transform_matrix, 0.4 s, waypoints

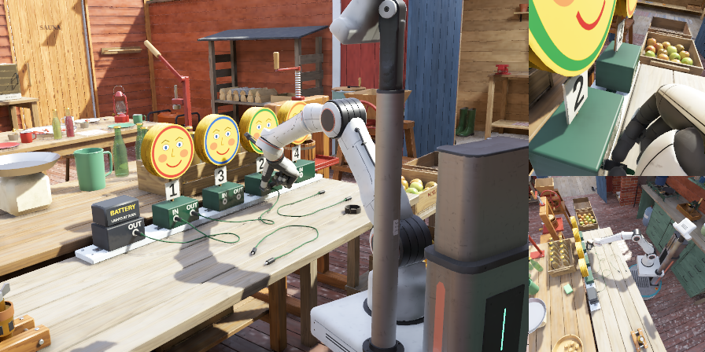R 854 -93 46, 44 14 -89, 29 -96 -1, 0, tips 21 50 154, 26 78 157, 9 63 89, -14 61 80, -31 60 73. Base. Camera -825 866 609, 84 -47 -26, -50 -87 -3
matrix: 0.849 0.295 0.440 0.854 0.258 -0.956 0.143 -0.093 0.462 -0.007 -0.887 0.046; gripper: 0.000; thumb: 0.021 0.050 0.154; index: 0.026 0.078 0.157; middle: 0.009 0.063 0.089; ring: -0.014 0.061 0.080; little: -0.031 0.060 0.073
base: 0.000 0.000 0.000

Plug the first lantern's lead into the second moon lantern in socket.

matrix: 0.852 0.286 0.439 0.842 0.250 -0.958 0.139 -0.099 0.460 -0.009 -0.888 0.052; gripper: 0.020; thumb: 0.023 0.033 0.156; index: 0.024 0.094 0.156; middle: 0.009 0.061 0.099; ring: -0.014 0.057 0.085; little: -0.031 0.058 0.077
